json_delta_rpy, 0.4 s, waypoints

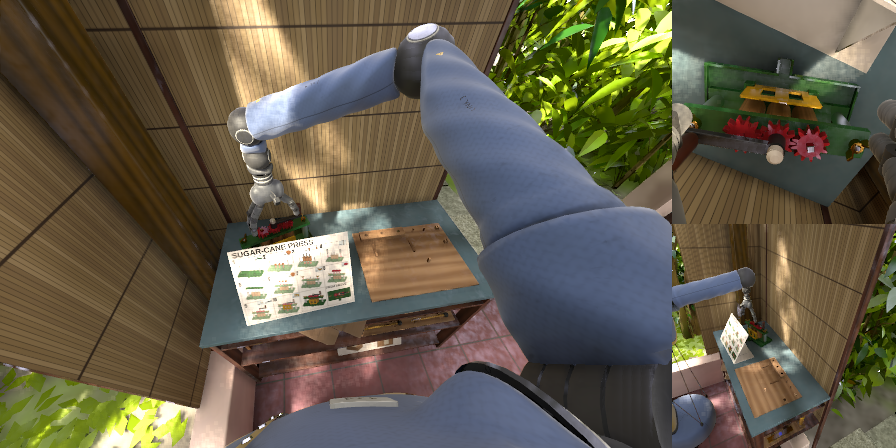R 770 72 279, 1 0 -100, -36 93 0, 152, tips 0 -88 177, 15 86 178, -15 86 178. Base. Head -13 46. Camera 137 -20 874, 68 -15 -72, -22 -98 0

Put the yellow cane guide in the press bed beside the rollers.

{"arm": {"position": {"x": 0.6, "y": -0.1, "z": 3.7}, "rotation": {"roll": -0.2, "pitch": 0.2, "yaw": 0.0}, "index": {"index_x": 0.0, "index_y": 0.1, "index_z": -0.1}, "middle": {"middle_x": 0.0, "middle_y": 0.1, "middle_z": -0.1}}, "base": {"forward": -0.1, "left": 0.0, "turn_left": 0.0}, "head": {"pan": 0.1, "tilt": 0.0}}
